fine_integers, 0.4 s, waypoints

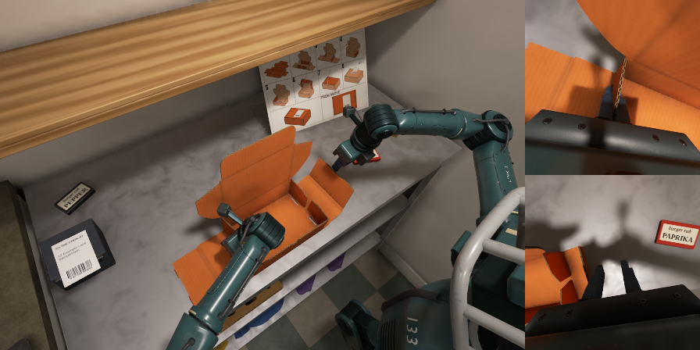R 462 -230 105, 26 -5 -96, -12 -99 1, 30. L 519 117 18, 51 4 -86, 6 -100 -1, 3. Base. Camera 218 325 751, 44 -44 -79, -67 -74 4
46205,-22992,10481,30772,-1886,4176,3015,51865,11695,1810,-30092,-866,-8177,259,0,0,0

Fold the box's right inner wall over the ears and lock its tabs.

46869,-18253,10428,30754,-1933,4117,4015,51734,11560,681,-30086,-788,-8228,0,5,-15,0
